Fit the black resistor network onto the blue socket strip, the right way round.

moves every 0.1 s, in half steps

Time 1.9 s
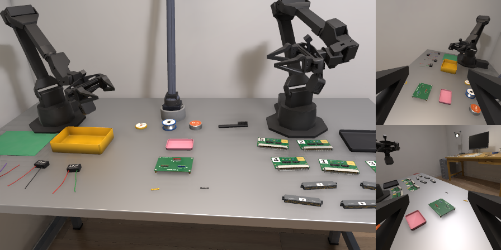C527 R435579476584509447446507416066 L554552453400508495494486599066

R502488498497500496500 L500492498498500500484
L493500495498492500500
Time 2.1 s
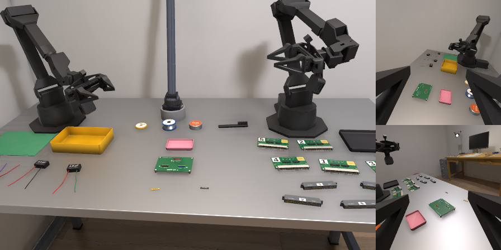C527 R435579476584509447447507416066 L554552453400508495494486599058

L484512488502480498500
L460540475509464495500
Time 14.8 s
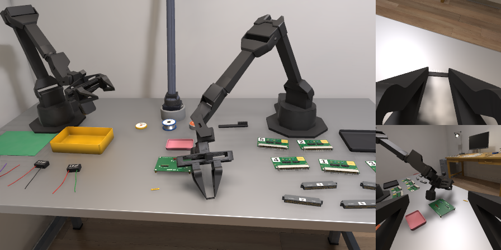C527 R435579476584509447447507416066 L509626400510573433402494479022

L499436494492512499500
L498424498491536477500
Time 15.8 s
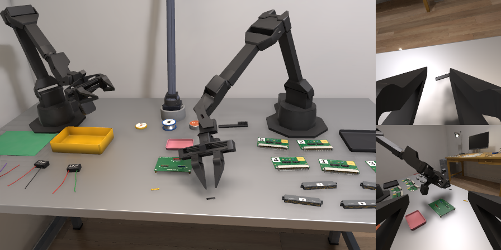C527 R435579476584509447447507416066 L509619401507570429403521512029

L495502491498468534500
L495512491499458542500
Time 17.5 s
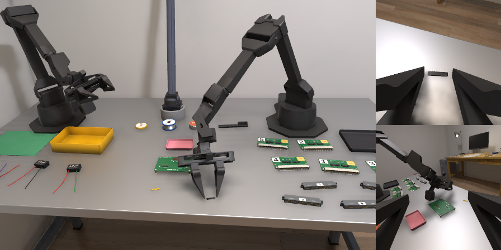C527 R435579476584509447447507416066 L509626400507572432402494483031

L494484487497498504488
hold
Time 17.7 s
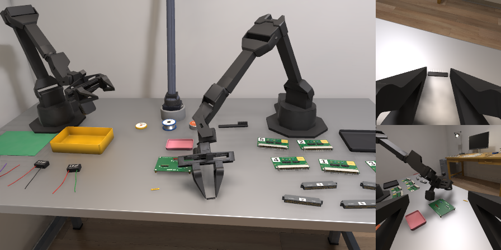C527 R435579476584509447447507416066 L509626400508572432402495483023

hold
L492484489497500504500
hold
L492484489497500504495
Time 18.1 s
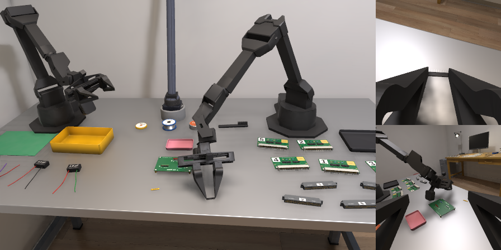C527 R435579476584509447447507416066 L509626400507572431402494483022

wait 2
L495460493494504503500
L496438499492514497500
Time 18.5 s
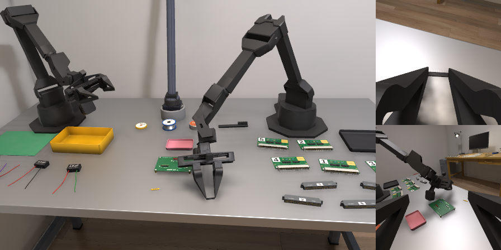C527 R435579476584509447447507416066 L509626400507572431401495484022

L500428512491538477500
L499426526492562455500
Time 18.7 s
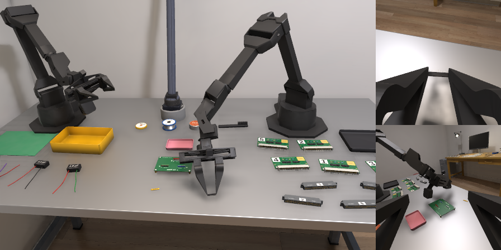C527 R435579476584509447447507416066 L510622401506571430400503494022

L497442539492580437500
L496456543493586428500
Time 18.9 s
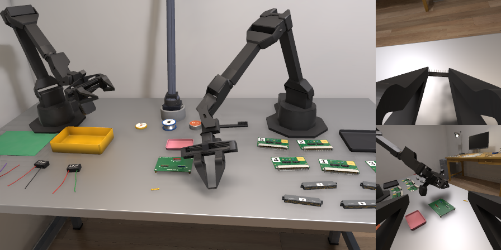C527 R435579476584509447447507416066 L510620404504570428404523517022

L497466541492586424500
L497470539492586422500
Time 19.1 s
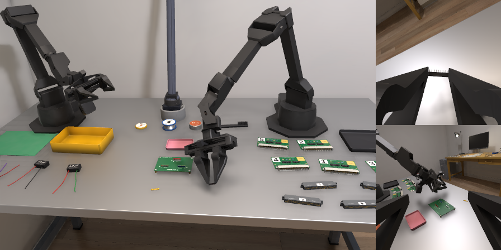C527 R435579476584509447447507416066 L511619408502568427419544539022

L499470536490584423500
L496472535490584423500
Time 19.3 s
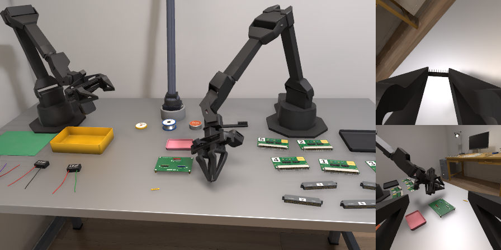C527 R435579476584509447447507416066 L511619411500567426443561555022

L496472533490584423500
L496474531488584423500
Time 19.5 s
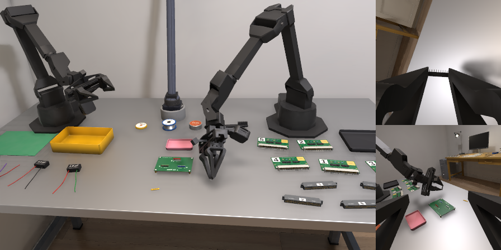C527 R435579476584509447447507416066 L512619413498566425473572564022

L498474529488582423500
L497476527486582421500
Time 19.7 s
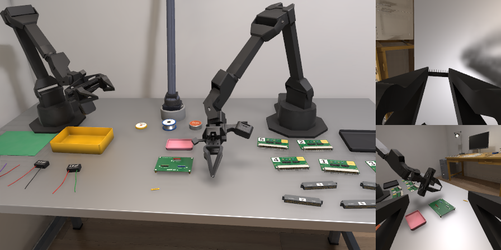C527 R435579476584509447447507416066 L512619416496565424506576565022

L495476525486582421500
L495476525483582419500
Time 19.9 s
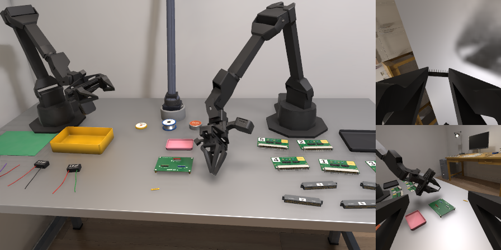C527 R435579476584509447447507416066 L513619418493564423538573557022

L495478523483582419500
L494478519481580420500
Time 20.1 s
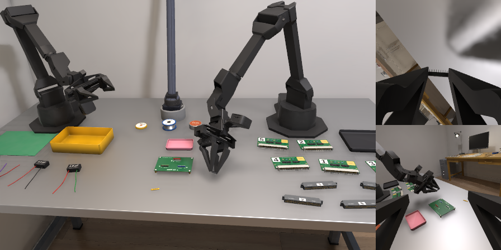C527 R435579476584509447447507416066 L513619420491563423567561542022

L494480515481580420500
L494484513480578422500
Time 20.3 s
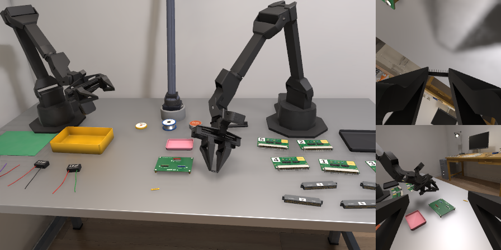C527 R435579476584509447447507416066 L513620421489562422587544522022

L493486509481570430500
L493490505482558440500
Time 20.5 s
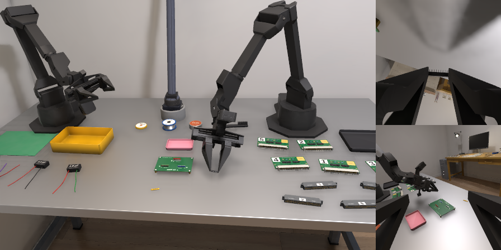C527 R435579476584509447447507416066 L513620421486561422597525503022

L492492501484544456500
L492498499488532469500
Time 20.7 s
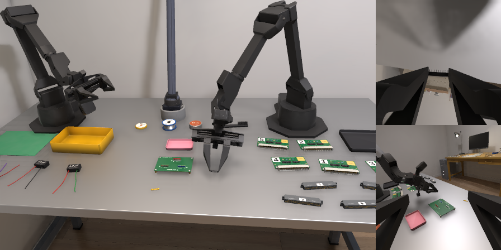C527 R435579476584509447447507416066 L513620421484559421599513490022

L492508499
L494516497
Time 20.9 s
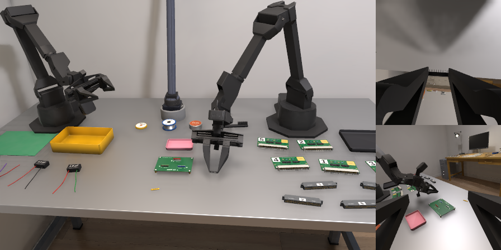C527 R435579476584509447447507416066 L512621421483559421599508485022

L496516497
L496510497
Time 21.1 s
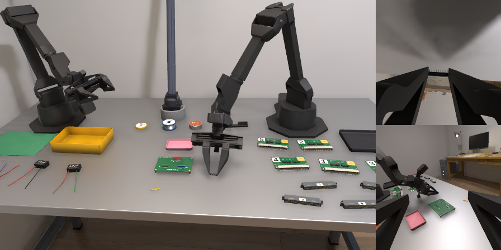C527 R435579476584509447447507416066 L512623421483559421599507484022

L497504496
L497498496
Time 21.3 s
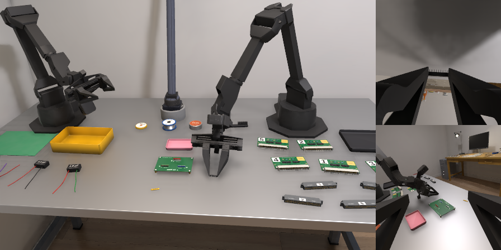C527 R435579476584509447447507416066 L512624421483559421598507484022

hold
hold
L497494496498500500500
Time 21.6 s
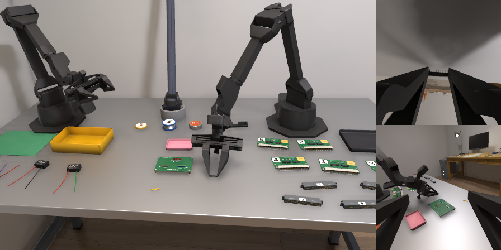C527 R435579476584509447447507416066 L512624421483559421598507484022

L499496496
hold
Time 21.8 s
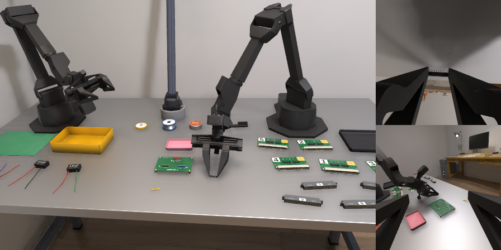C527 R435579476584509447447507416066 L512624421483559421598507484022

L497494496498500500512
hold
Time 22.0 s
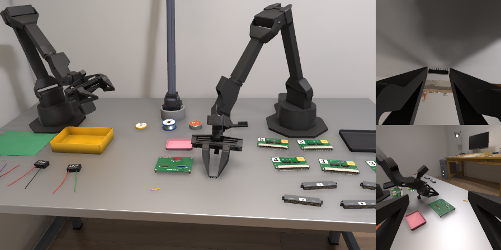C527 R435579476584509447447507416066 L512624422483559421598506484029

hold
hold
